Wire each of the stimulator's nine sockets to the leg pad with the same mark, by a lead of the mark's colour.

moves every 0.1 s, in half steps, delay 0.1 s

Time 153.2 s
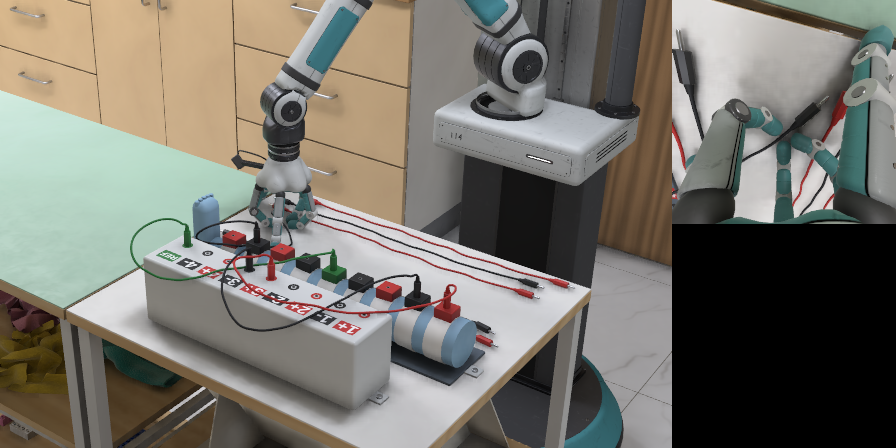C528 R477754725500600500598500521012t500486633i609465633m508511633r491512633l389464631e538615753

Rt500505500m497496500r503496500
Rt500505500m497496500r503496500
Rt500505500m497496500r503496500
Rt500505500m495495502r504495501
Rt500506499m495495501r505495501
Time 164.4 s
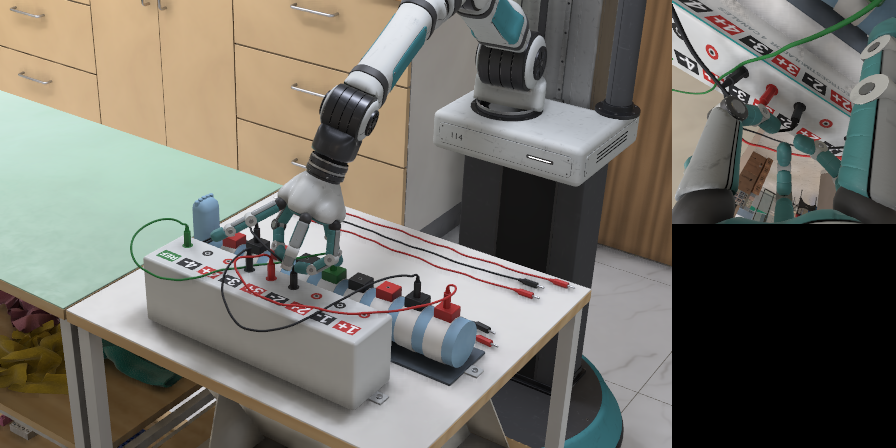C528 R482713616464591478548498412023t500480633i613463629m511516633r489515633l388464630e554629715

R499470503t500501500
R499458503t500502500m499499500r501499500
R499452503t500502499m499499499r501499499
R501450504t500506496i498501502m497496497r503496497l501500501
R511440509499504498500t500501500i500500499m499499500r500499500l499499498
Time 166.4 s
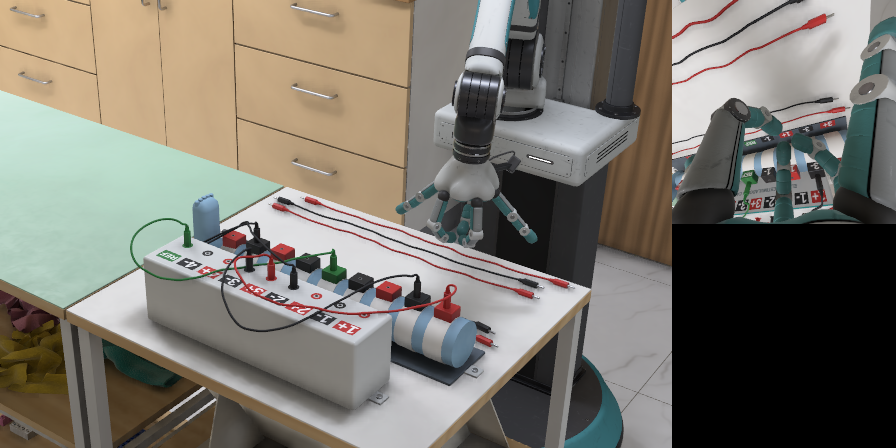C528 R557726657496600501460500408017t500483632i613463629m510514633r490513633l388464630e579605738

R588566552508530487500
R575562546508528490500
R551550533504520492500
R529534519502510496500
R511518509
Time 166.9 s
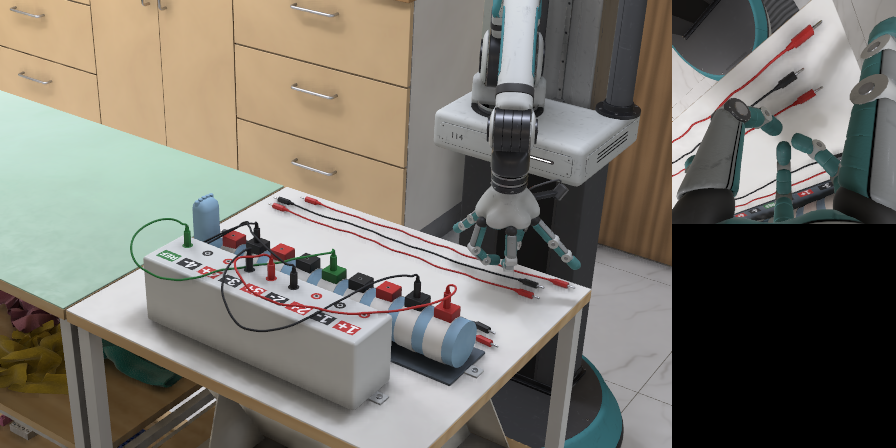C528 R575741667504600507441508419017t500483632i613463629m510514633r490513633l388464630e582606735

R502510503
hold
hold
R499498503
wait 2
R501510502
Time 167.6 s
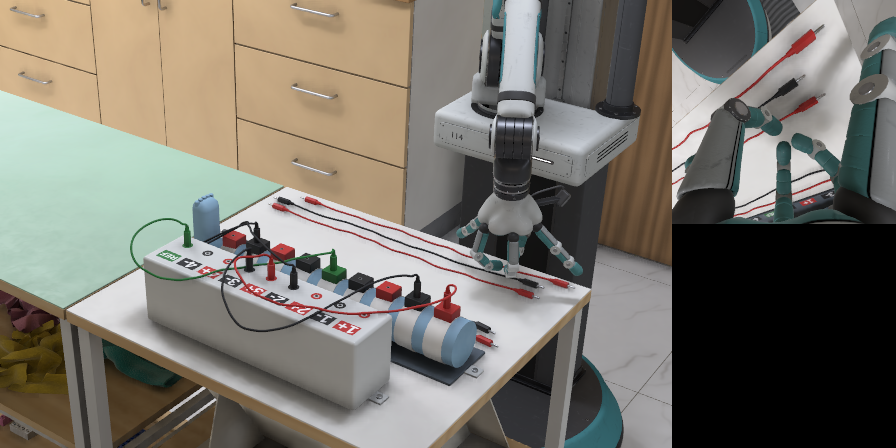C528 R575743667505600507442508419017t500483632i613463629m510514633r490513633l388464630e582607734

R503522501501502497500
R503528501
R501528502
R499526503
R499526503
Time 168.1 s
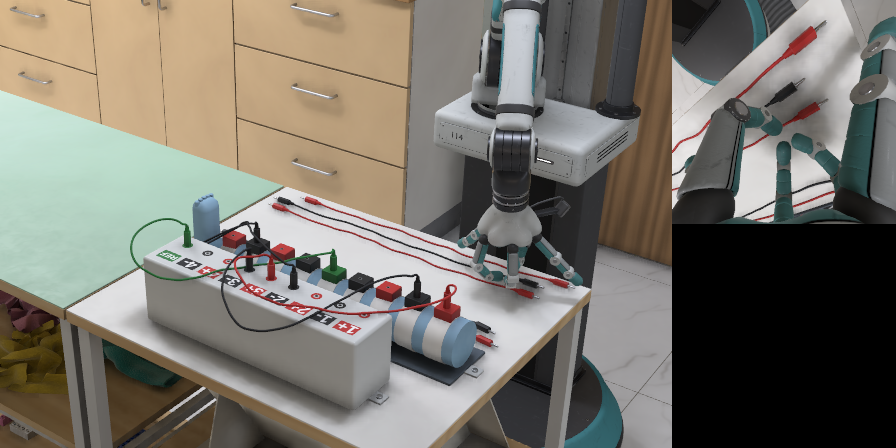C528 R576750667506600507441509420017t500483632i613463629m510514633r490513633l388464630e581610728

R499520503
R499512503
R499506503
R499504503
hold
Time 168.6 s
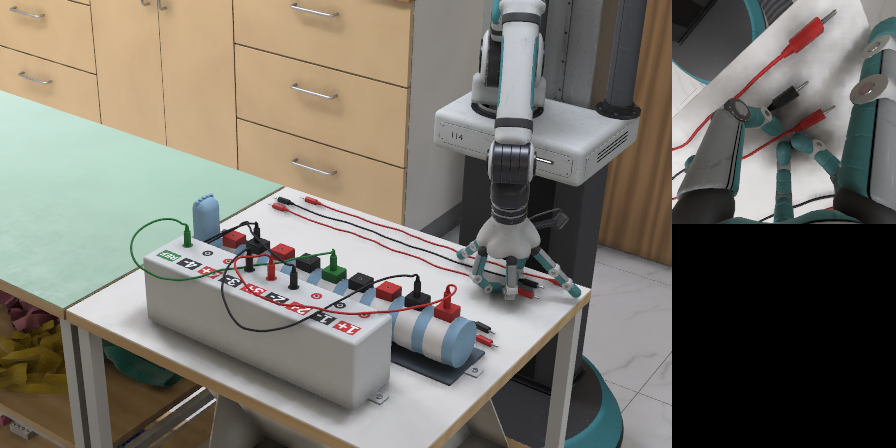C528 R576754667506600507441509420017t500483632i613463629m510513632r490513632l388464630e581612726

Rt500501500m499499500r501499500l499500499
Rt500505500m497496500r503497500
hold
Rt500505500m497497500r503497500
Rt500505500m497496500r503496500
Rt500505500
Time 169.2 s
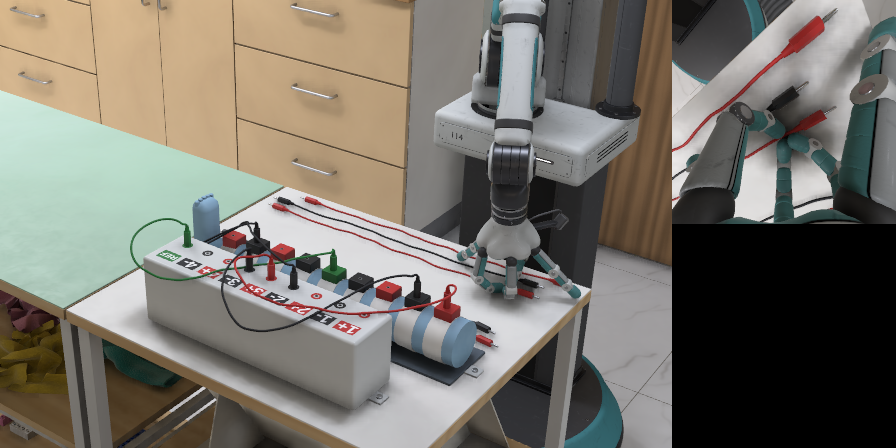C528 R576754667506600507441509420007t500489632i613463629m507509632r493510632l389464631e581612726

Rt500505500m497496500r503496500
Rt500505500m496496501r503496500
Rt500505500m496496502r504496501
Rt500501499m495495501r505495501
Rm498499498r506494500
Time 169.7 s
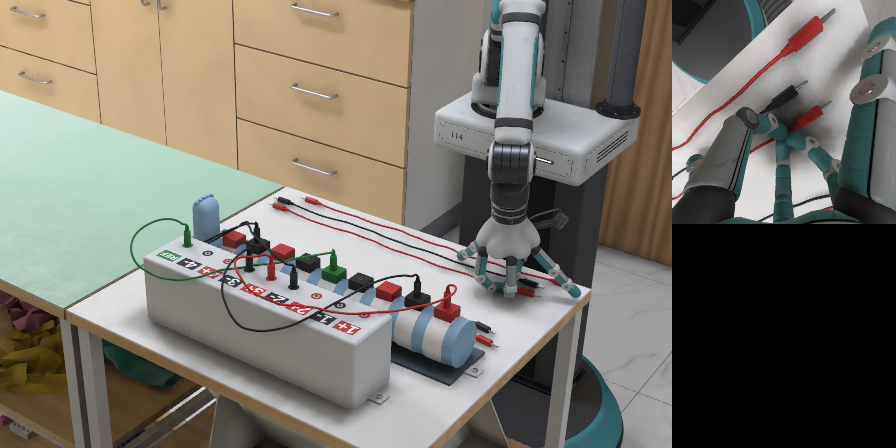C528 R576753667506600507441509420000t500492635i613463629m506506635r494506635l389464631e581611726

Rt500504497m497498497r503498497
Rt500507495i499500501m496497496r504498495l499500499
Rt500509493i496501503m494495495r505497494l502501502
R501500504t500509493i493502506m494494495r505495494l505502504
R499494503l507502505
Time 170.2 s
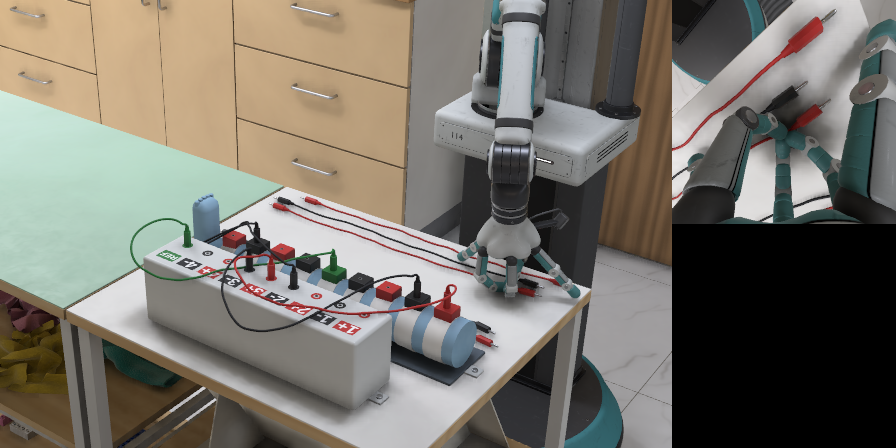C528 R576754667506600507441509420000t500492634i609464633m506505634r495505634l392465634e581612726

R499486503i494502505l507502505
R496472505i494502505l506502504
R493462507i494502505l506502504
R488456511i494502504l507502504
R485454513i497501502l507502504
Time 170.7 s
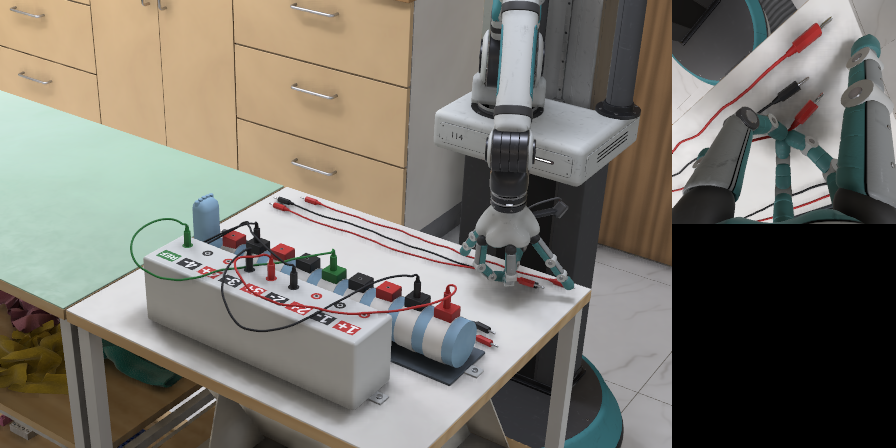C528 R574746668506600507441509420000t500493634i601467639m506505634r495505634l402468640e581608732

R488470511l507502504
Ri497501502l507502504
hold
hold
hold
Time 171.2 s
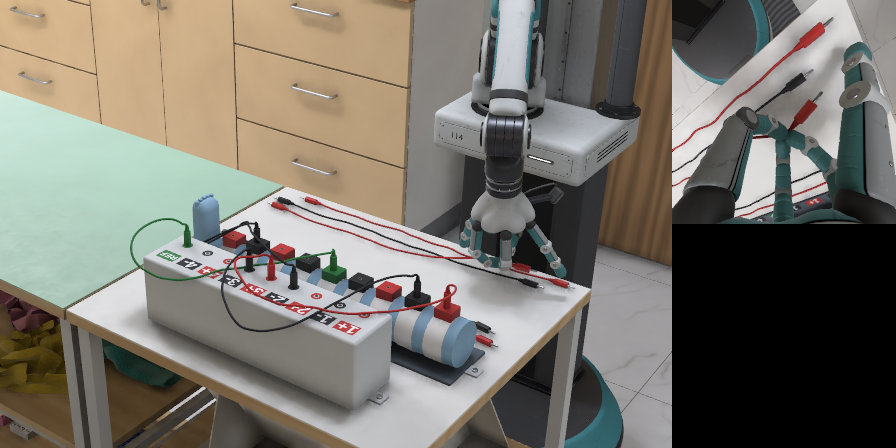C528 R573743669506600507441509420000t500493634i596468642m506505634r495505634l410471645e581607735

Rm494494495
R499488503t500507495m494495496r505495495
R498470501m495495496r505496495
R488444501498498501500t500506496i501500499r504496496l500500499
R473418499496492505500i502500499m495496497l498499499
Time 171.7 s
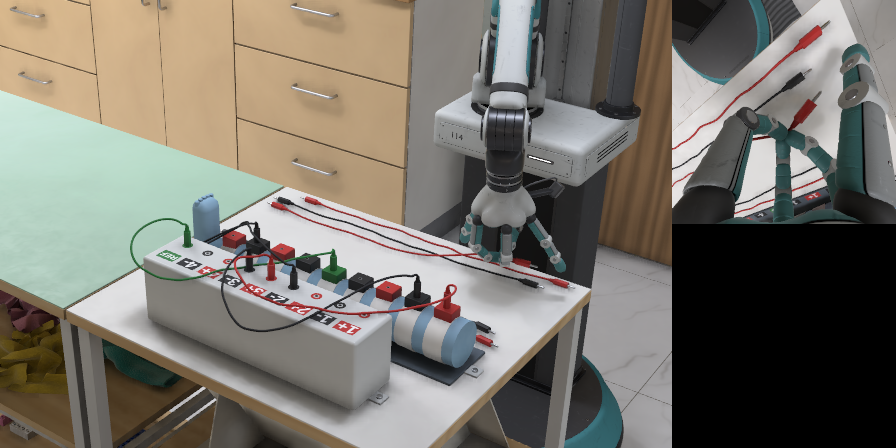C528 R572737669506600507441509419000t500493634i596469642m506506634r495506635l411471645e581604739

R454404497494486506500l496499498
R435400496494480509500l495498498
R418404497493476512500t500505496i503499498r504497496l496499498
R411410500492474513500i505498497l496499498
R402424505491470516500i505498496l497499498
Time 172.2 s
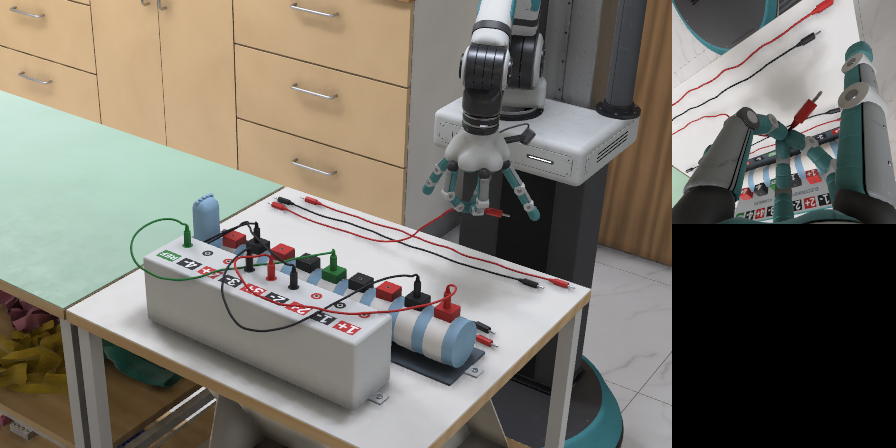C528 R553711668496600500458499409000t500493635i600468640m506506635r494506635l405469643e581599754

R392442512492468517500i504498497l497499498
R385458519493466519500i503499498l497499498
R379472521493464522500
R376478523492462524500
R375480526495462525500
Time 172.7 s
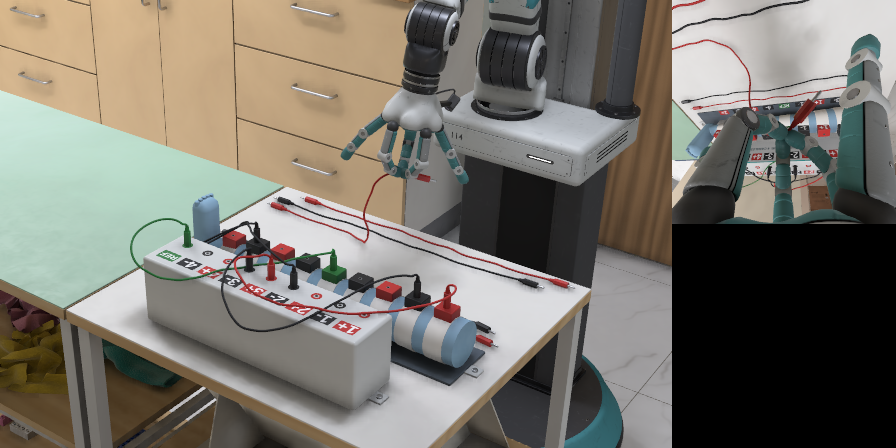C528 R521700672480597489492487401000t500493635i603466638m506506635r494506635l402468640e579598760

R374480524496464527500
R373482523497464528500l499500499
R374482517499464527500i502499498
R373480508500466529500
R374480496501466531500
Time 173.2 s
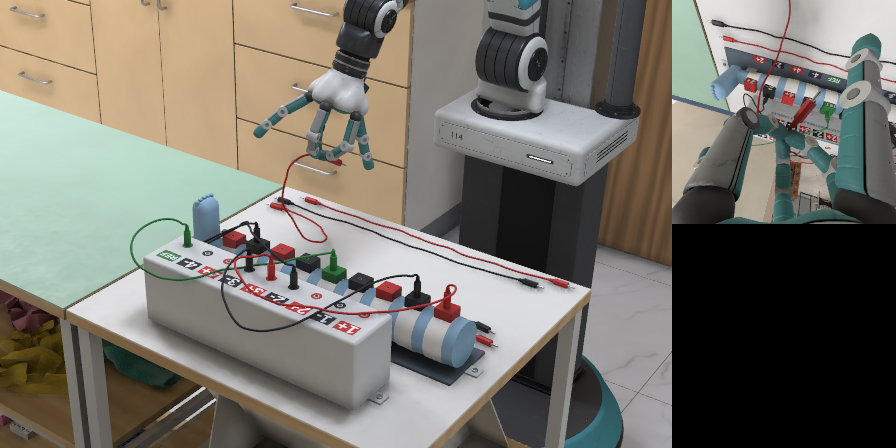C528 R486694676463590478529488405000t500493635i603466638m506505635r494506635l401468640e573599760

R375482483503466529500
R381486474503470529500
R389494468503472529500
R412520473502476525500i504499497
R441556480501484516500
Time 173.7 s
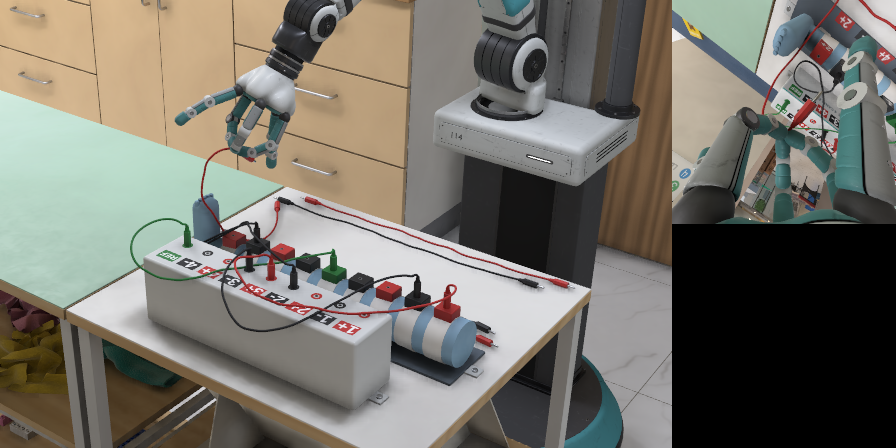C528 R455693670449580468556503417000t500493635i602467639m506505635r494506635l401468639e559605751

R468586488499492510500
R488606496
R500598500
R503570501
R503540501
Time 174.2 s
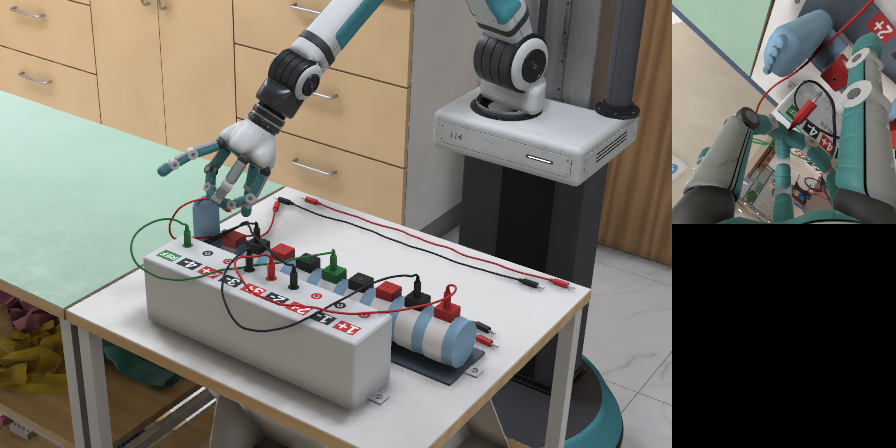C528 R450716668447578467559505419000t500493635i604466637m506505635r494506635l401468639e549612744

R503520501
R501508502
hold
hold
R501498502
hold
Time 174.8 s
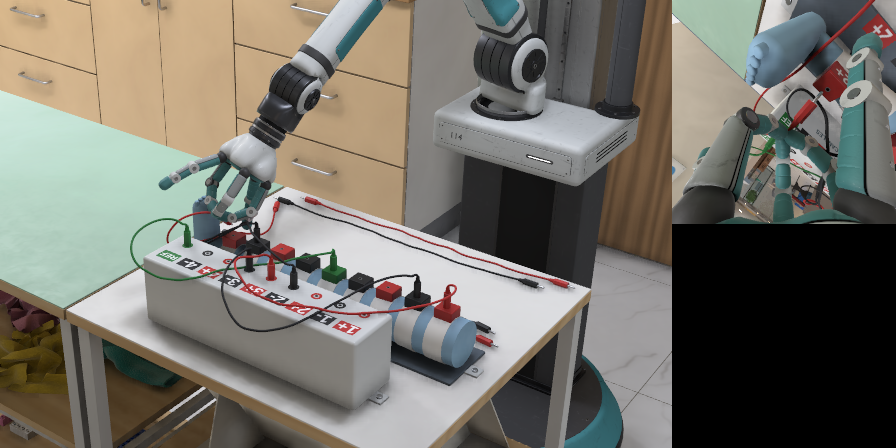C528 R450719668447578466559505419000t500493635i604466637m506505635r494506635l401468639e548613743

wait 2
R503504501
R504508499503498501500
R503510498
R503510498
R502510496500498500500
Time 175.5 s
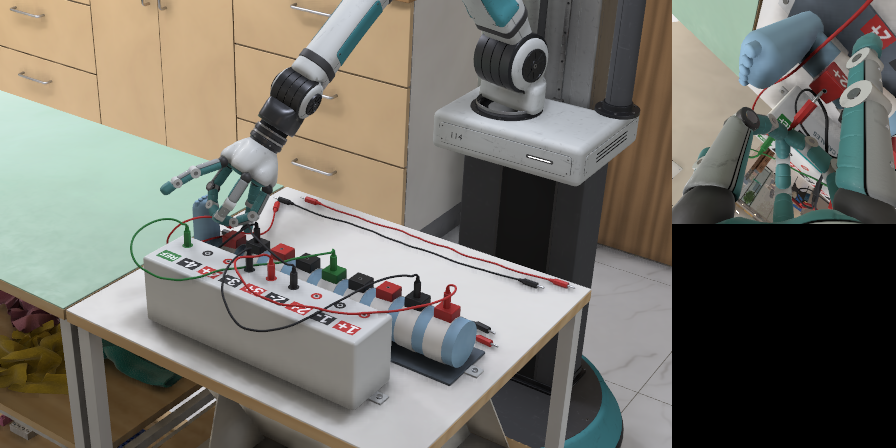C528 R451722667447578467559506420000t500493635i604466637m506505635r494506635l401468639e548613741

R499508496
R498508494
R498508494m496497497
R498508494
R498508497
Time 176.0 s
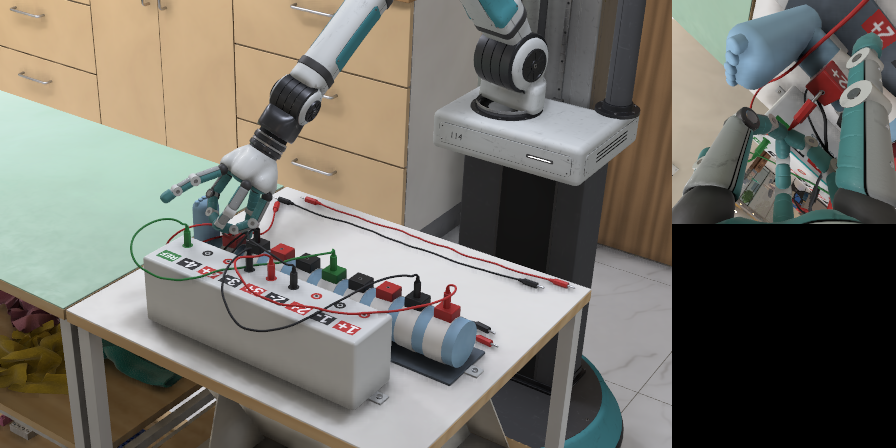C528 R451724665448578466560506420000t500493635i604466637m506505635r494506635l401468639e546615740

R499506503
R502504506
R502498511
R505494514502502499500
R503488519506502494500
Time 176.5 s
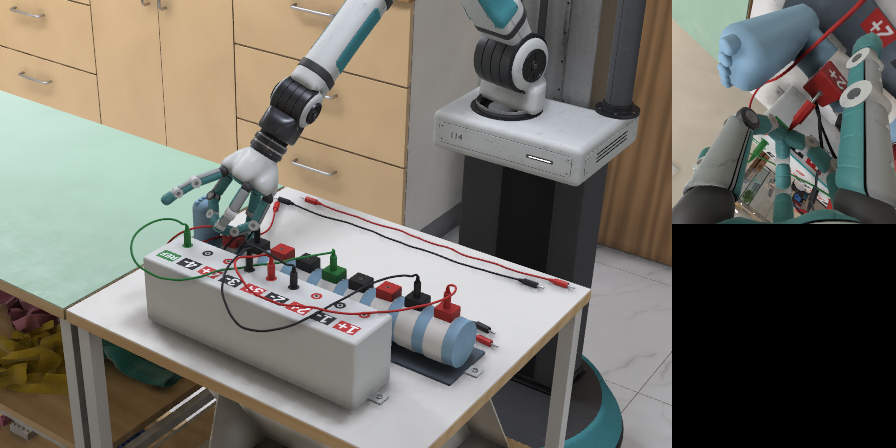C528 R451724666448579467560506420000t500493635i604466637m506506635r494506635l401468639e547614740

R505486521509500489500
R510488525512498485500
R512490528512500482500
R512494528513500479500
R511498524511500481500
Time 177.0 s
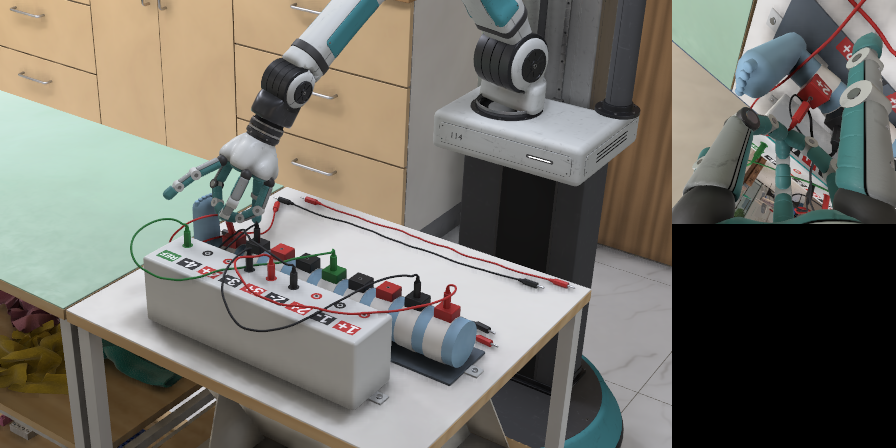C528 R454721672460588475560505420000t500493634i604466637m505506635r494506635l401468639e547613743

hold
R504502507502500496500
hold
hold
R502514506t500505496m496496497r505496496
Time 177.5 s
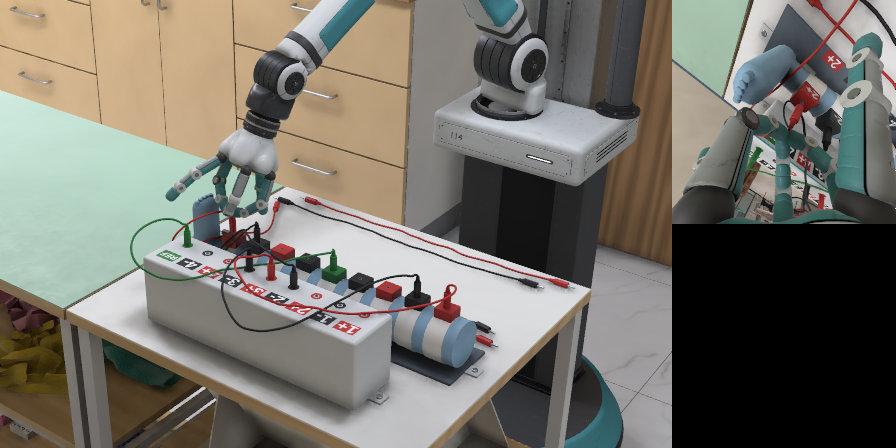C528 R455721673464591477561504421000t500493634i604466637m505506635r494506635l401468639e547613743

R500524507t500507494i501500500m494494495r506494494l501500501
R500530507t500509493i499501501m494493494r507493493l504501503
R502530506i497501502l506502503
R503534505i496501503m494493494l507502504
R503538505l506502503
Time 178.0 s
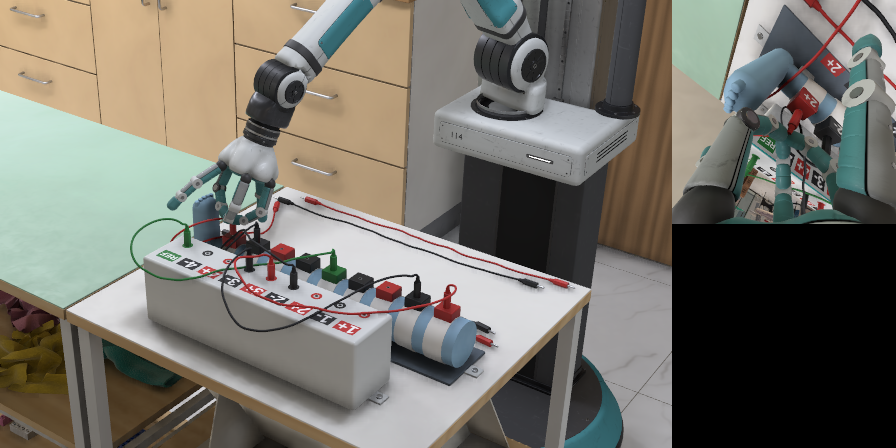C528 R455726674464590477561504421000t500494633i602467639m505505634r494506634l406470643e545615742

R502540506i497501502l504501502
R502544506i499501501
R502544506l502501501
R500544507i499500500
R500542507i499500500
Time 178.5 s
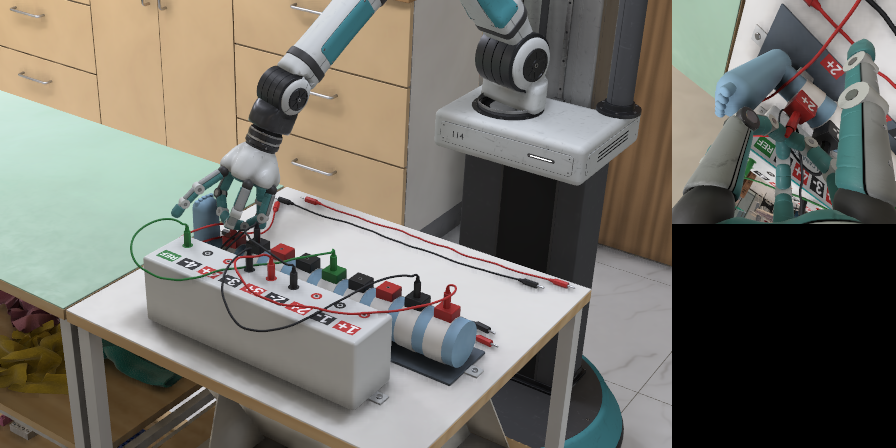C528 R455727674462590478560506421000t500494633i600468640m505505633r494506634l410471645e545616741

hold
Ri497501502
Ri495502503
hold
hold
